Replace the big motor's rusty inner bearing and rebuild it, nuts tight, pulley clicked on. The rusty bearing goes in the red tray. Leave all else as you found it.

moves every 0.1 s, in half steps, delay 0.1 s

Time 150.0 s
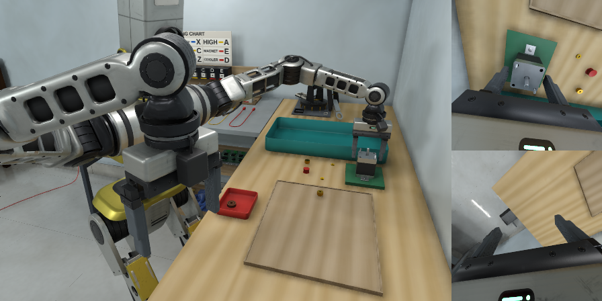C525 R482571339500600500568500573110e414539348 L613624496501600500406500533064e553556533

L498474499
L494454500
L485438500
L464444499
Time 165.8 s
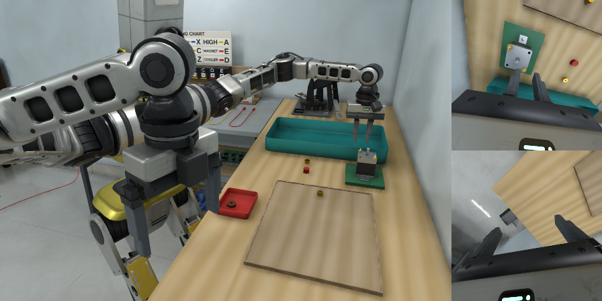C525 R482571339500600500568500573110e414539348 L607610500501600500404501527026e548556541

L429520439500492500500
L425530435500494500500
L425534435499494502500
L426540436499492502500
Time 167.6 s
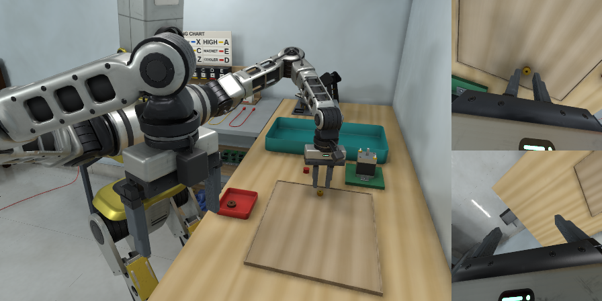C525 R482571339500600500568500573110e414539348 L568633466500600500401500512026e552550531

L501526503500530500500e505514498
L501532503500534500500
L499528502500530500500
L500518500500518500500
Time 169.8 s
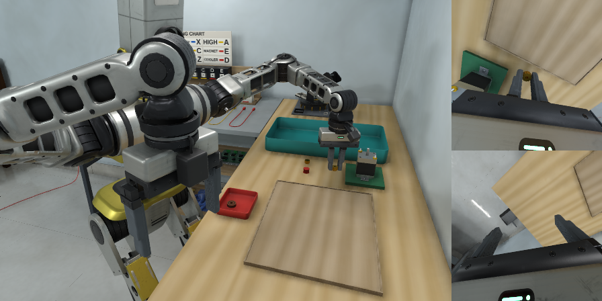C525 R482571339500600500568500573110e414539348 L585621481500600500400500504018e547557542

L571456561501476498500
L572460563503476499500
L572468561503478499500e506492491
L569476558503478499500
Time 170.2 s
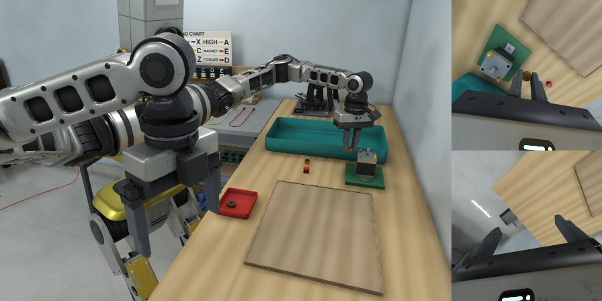C525 R482571339500600500568500573110e414539348 L600612494500600500401500486018e546557543

L559492552502476501500
L546508540501476498500
L531520525501480498500
L513524510501484498500
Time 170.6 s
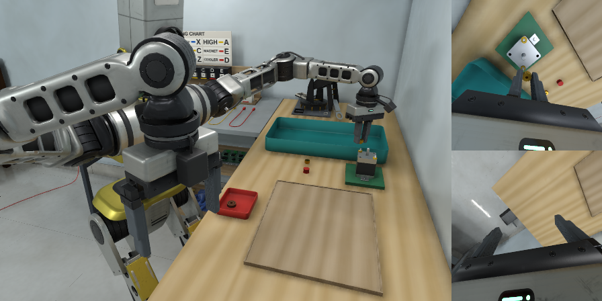C525 R482571339500600500568500573110e414539348 L609613503500600500404500471018e548555540

L504520501500490500500
hold
L500502500
hold
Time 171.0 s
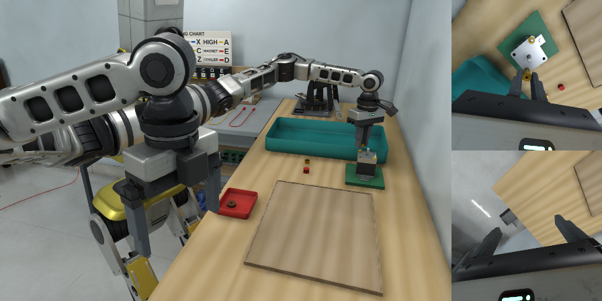C525 R482571339500600500568500573110e414539348 L610616503500600500406500465018e548556540

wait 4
L500502500
L501504498
hold
hold
L498502499
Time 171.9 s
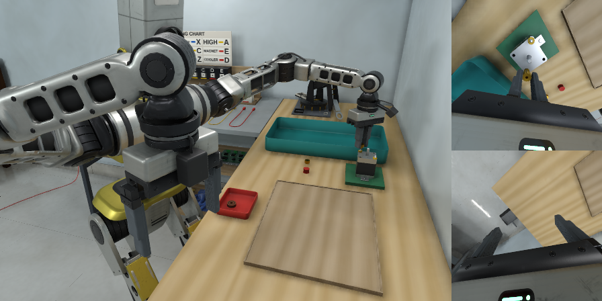C525 R482571339500600500568500573110e414539348 L610616503499600500406500465018e548556539

L498504499
L500508500
L500510500
L500510500
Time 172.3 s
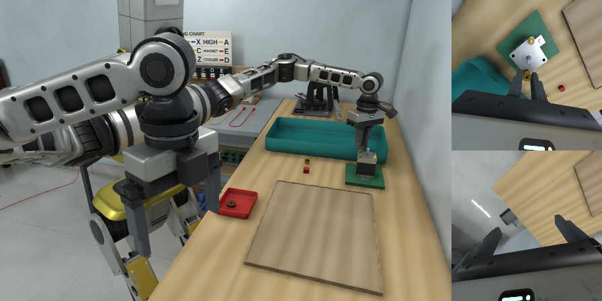C525 R482571339500600500568500573110e414539348 L610618503500600500406500465018e548556540

L500506500
L500504500
hold
hold
L500502500500550500500
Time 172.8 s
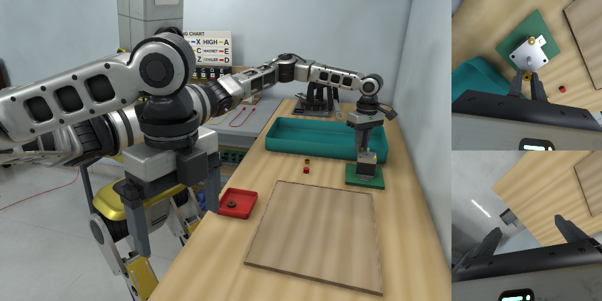C525 R482571339500600500568500573110e414539348 L610619503500600500406500465018e549556539

L500502500500600500500
L500502500500618500500
L500502500500618500500
L498502499500620500500
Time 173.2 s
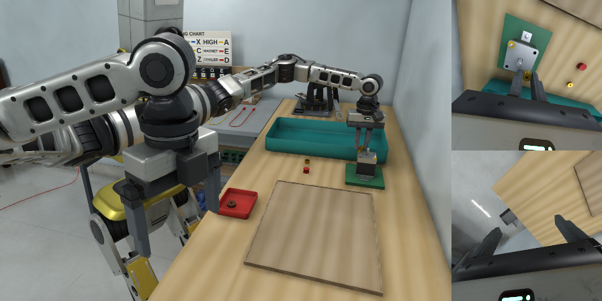C525 R482571339500600500568500573110e414539348 L610619503500600500406500534017e549556540

L498502499500620500500
L498502499500620500500
L498502499500620500500
L498502499500620500500
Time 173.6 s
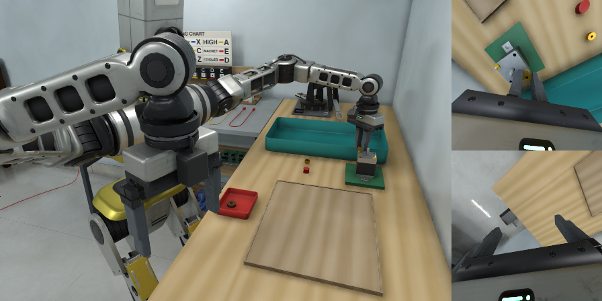C525 R482571339500600500568500573110e414539348 L610619503500600500478500598017e548557540

L498502499500620500500
L498502499500620500500
L498502499500620500500e501512503
L498502499500620500500
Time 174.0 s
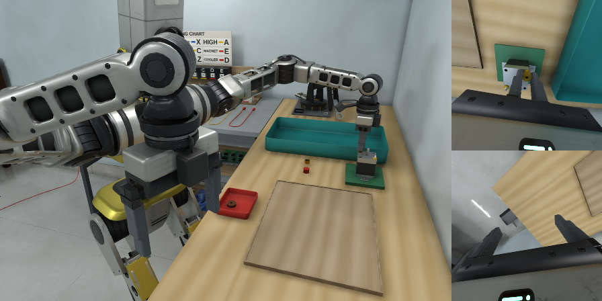C525 R482571339500600500568500573110e414539348 L610619503500600500554500584017e548557540

L500502500500620500500
L500502500500620500500
L500502500500620500500
L500502500500620500500
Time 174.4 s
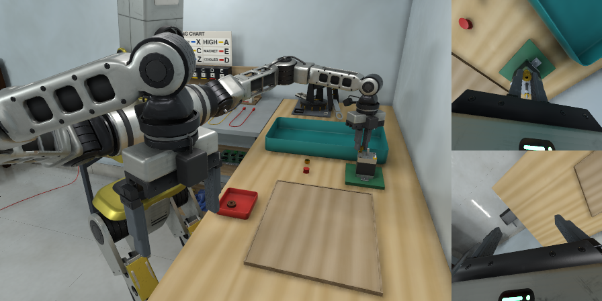C525 R482571339500600500568500573110e414539348 L610619503500600500599500511017e549559540

L500502500500620500500
L500502500500620500500
L500502500500620500500
L500502500500620500500
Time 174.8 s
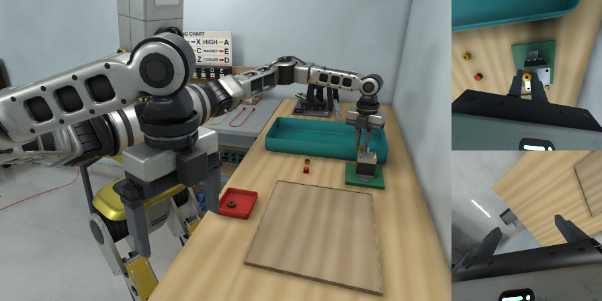C525 R482571339500600500568500573110e414539348 L610619503500600500570500429017e549559540

L500502500500612500500
L500502500500570500500
L500502500500526500500
hold
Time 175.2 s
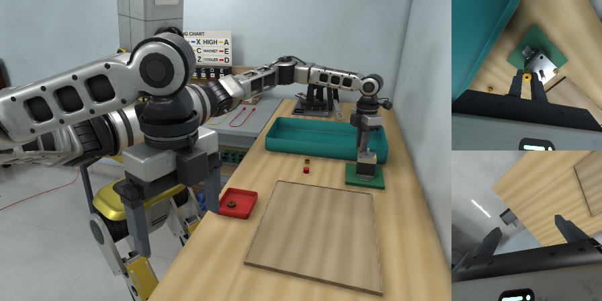C525 R482571339500600500568500573110e414539348 L610619503500600500512500401018e549559540

hold
L500502500500500500514
L500502500500500500508
hold
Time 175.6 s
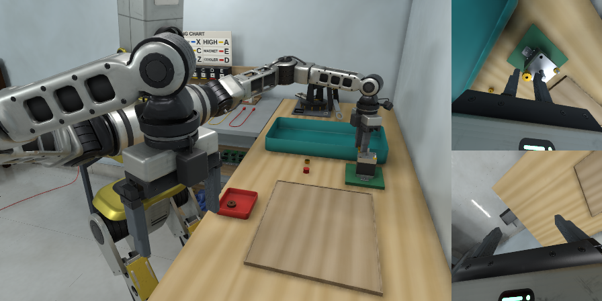C525 R482571339500600500568500573110e414539348 L610619503499600500512500401032e549559540

hold
L500498500500490500500
L500498500500448500500
L500500500500406500500e499506502
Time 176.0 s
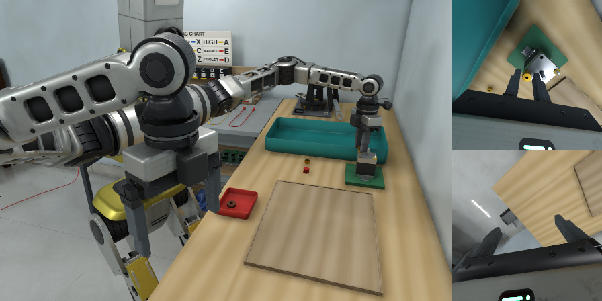C525 R482571339500600500568500573110e414539348 L610619503499600500519500402026e549559540

L501500498500386500500
L500500500500380500500
L500498500501380498500
L500500500500380500500
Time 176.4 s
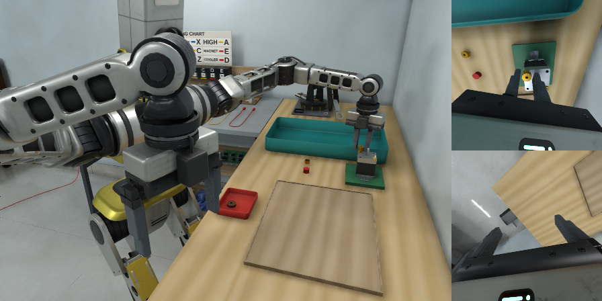C525 R482571339500600500568500573110e414539348 L610619503500600500587500450026e549559540

L500502500500380500500
L500500500500380500500
L500500500500380500500
L500500500500380500500
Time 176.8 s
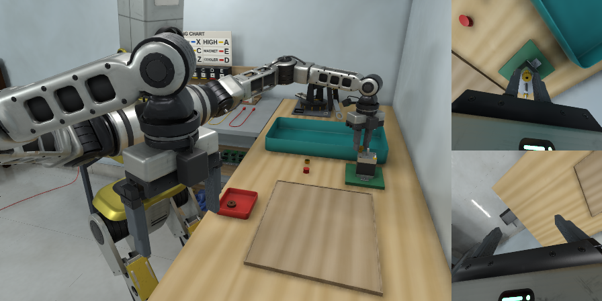C525 R482571339500600500568500573110e414539348 L610619503500600500593500536026e548558540

L500500500500380500500e499504502
L500500500500380500500
L500500500500380500500
L501498498500380500500
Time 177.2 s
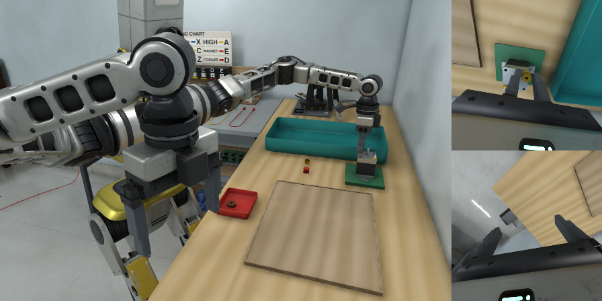C525 R482571339500600500568500573110e414539348 L610619503500600500529499596026e548558540

L500500500498380499500
L499502502498380499500
L499502502500380500500
L500500500500380500500
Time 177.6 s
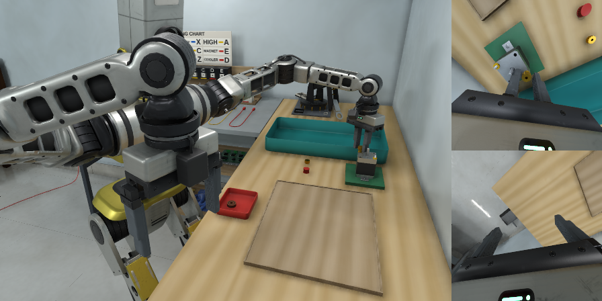C525 R482571339500600500568500573110e414539348 L610619503500600500443500582026e548557540

L500500500500380500500
L500500500500380500500e500502500
L501498498500380500500
L500500500500388500500
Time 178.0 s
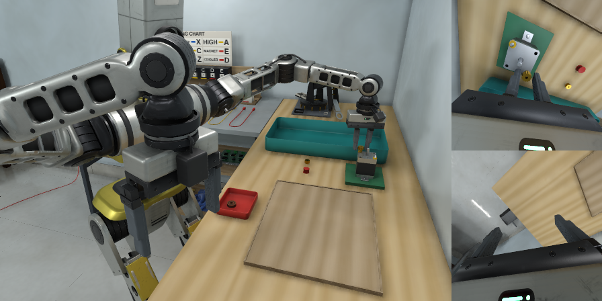C525 R482571339500600500568500573110e414539348 L610619503500600501400500496026e549557540

L500500500500430500500
hold
L500500500500496500500
hold
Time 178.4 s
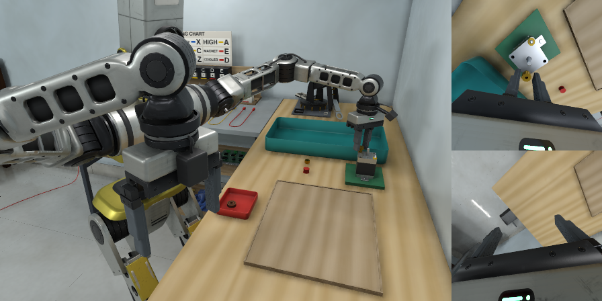C525 R482571339500600500568500573110e414539348 L610619503500600500406500465026e549556539

hold
L500500500500500500474
hold
hold
hold
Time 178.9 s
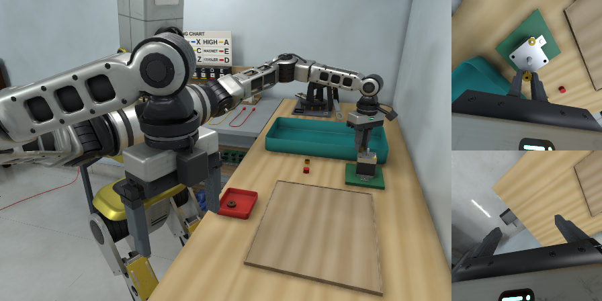C525 R482571339500600500568500573110e414539348 L610619503500600500406500465018e549556539

L500500500500510500500
L500500500500550500500
L500500500500594500500
L500500500500616500500
